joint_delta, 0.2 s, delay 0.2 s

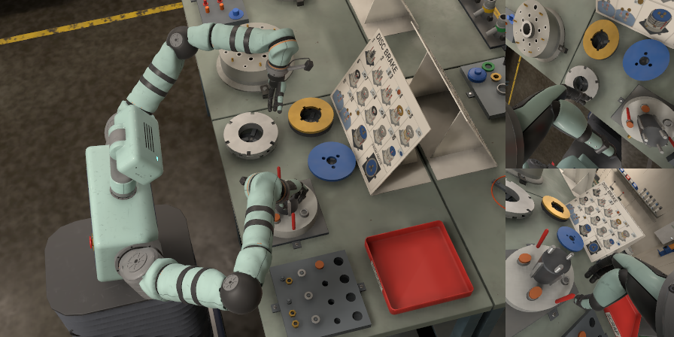R joints 123 69 -87 118 -113 71 -144, 496 -86 1056, 0 0 -100, 89 45 0, 34, tips 12 16 104, 17 63 105, 3 63 105. L joints 138 59 -110 70 -86 129 -111, 522 169 1148, -26 -68 -69, 4 -72 69, 81, tips 13 10 103, 18 -89 104, 3 -90 105. Torso joints 181. Base. Camera 281 -1041 2545, 8 59 -80, 97 -22 -7

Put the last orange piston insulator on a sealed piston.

R426585456515417468547501t500499500i500500500m500500500 L500500500500500500500500t500500500i500500500m500500500 B500500500
